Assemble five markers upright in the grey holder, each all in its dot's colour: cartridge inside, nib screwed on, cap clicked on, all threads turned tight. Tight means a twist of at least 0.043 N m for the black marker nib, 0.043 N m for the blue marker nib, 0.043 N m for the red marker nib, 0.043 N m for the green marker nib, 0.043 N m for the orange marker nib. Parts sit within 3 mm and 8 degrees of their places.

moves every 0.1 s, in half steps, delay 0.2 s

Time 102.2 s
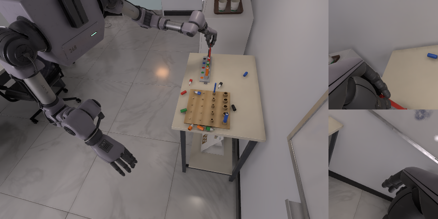C550 R441659323500600500589500454096t515488623i526605624m505606625r484606622l460602603e361649374 L558663515502600497415501447000t514458624i521445625m505445625r488457556l472459551e457619531

hold
L496504500
L497494499
L499486498500500500500
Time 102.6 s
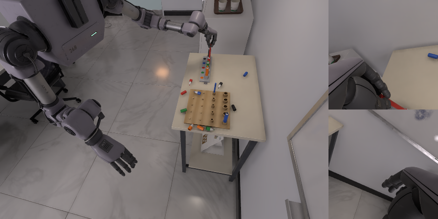C550 R441659323500600500589500454096t515488623i526605624m505606625r484606622l460602603e361649374 L558662515502600497415500447000t514459624i521445625m505445625r488457556l472459551e457618531

L504478499
L503484501
hold
hold
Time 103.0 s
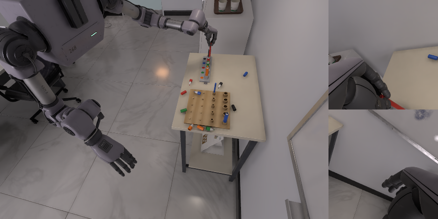C550 R440659323500600500589500454096t515488623i526605624m505606625r484606622l460602603e361649374 L558660515502600497415501447000t514459624i521444625m505445625r488457556l472459551e458617532

L500500500
hold
hold
hold
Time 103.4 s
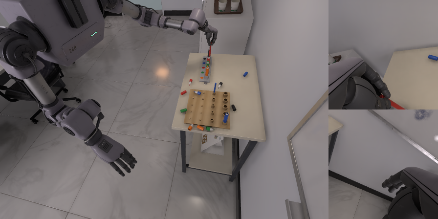C550 R440659323500600500589500454096t515488623i526605624m505606625r484606622l460602603e361649374 L558659515502600497415500447000t514459624i521444625m505445625r488457556l472459551e458616533

hold
hold
hold
hold
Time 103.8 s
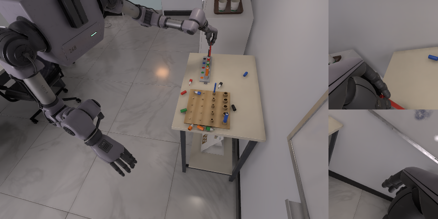C550 R440659323500600500589500454096t515488623i526605624m505606625r484606622l460602603e361649374 L558659515502600497415500447000t514459624i521444625m505445625r488457556l472459551e458616533

hold
hold
hold
hold
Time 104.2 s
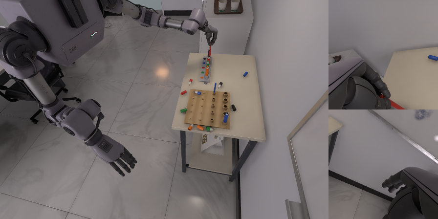C550 R440659323500600500589500454096t515488623i526605624m505606625r484606622l460602603e361649374 L558659515502600497415500447000t514459624i521444625m505445625r488457556l472459551e458616533

hold
hold
L499504498505500502500
L497508499507500506500
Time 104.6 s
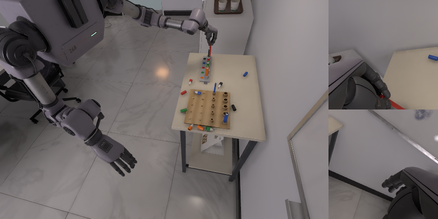C550 R440659323500600500589500454096t515488623i526605624m505606625r484606622l460602603e361649374 L558659515502600497415500447000t514459624i521444625m505445625r488457556l472459551e458616533

hold
L500502500503500501500
hold
hold
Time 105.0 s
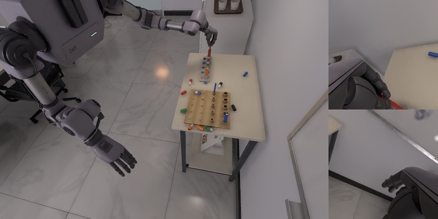C550 R441659323500600500589500454096t515488623i526605624m505606625r484606622l460602603e361649374 L558660515500600501415500447000t514459624i521444625m505445625r488457556l472459551e459619529

L497500499
L496500500
hold
hold
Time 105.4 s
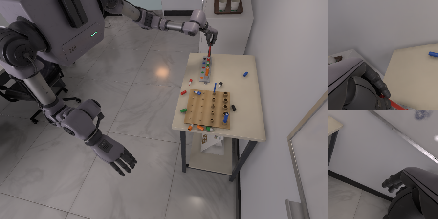C550 R441659323500600500589500454096t515488623i526605624m505606625r484606622l460602603e361649374 L557660515500600501415500447000t514459624i521444625m505445625r488457556l472459551e458619530

Lt503485495
hold
hold
L501502502
hold
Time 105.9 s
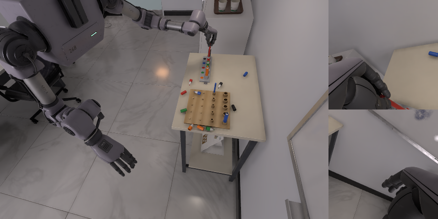C550 R440659323500600500589500454096t515488623i526605624m505606625r484606622l460602603e361649374 L557660515500600501415500447000t515459625i521444625m505445625r488457556l472459551e458619530

L500506500
L500510500
L500512500
L500512500
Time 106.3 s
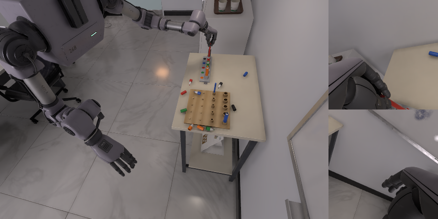C550 R441659323500600500589500454096t515488623i526605624m505606625r484606622l460602603e361649374 L557661515500600501415500447000t515458625i521444625m505445625r488457556l472459551e458620529

L497512499499500503500
L497512499
hold
hold
